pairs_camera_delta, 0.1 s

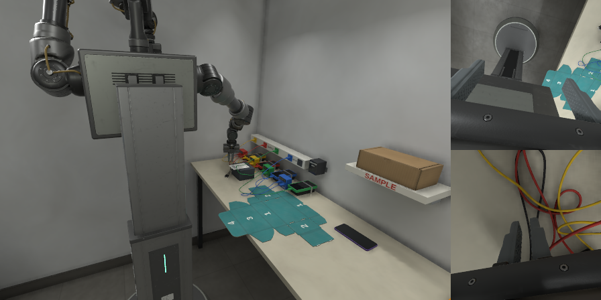R 38 69 1646, -4 86 51, 100 0 7, 14. L -338 -343 1019, -3 95 32, 90 -11 42, 110. Base. Camera 653, 3 -95 -32

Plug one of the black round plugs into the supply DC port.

R: position x=+0 y=+2 z=+2 rotation rx=+0.0 ry=+0.1 rz=+0.0 | L: position x=+0 y=+0 z=+0 | base forward=+0 left=+0 turn_left=+0.0
